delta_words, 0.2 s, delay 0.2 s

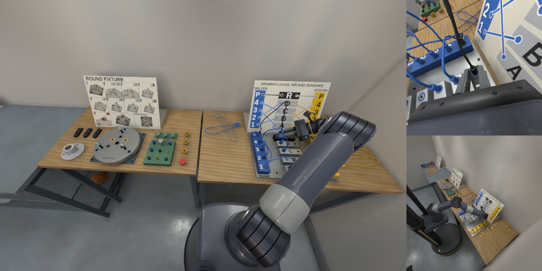R 438 604 497, -78 60 19, 23 0 97, 20. Base. Camera 662, 0 78 63, 100 0 0

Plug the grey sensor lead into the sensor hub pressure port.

R right 3 up 6 tipaway 0 B500500500
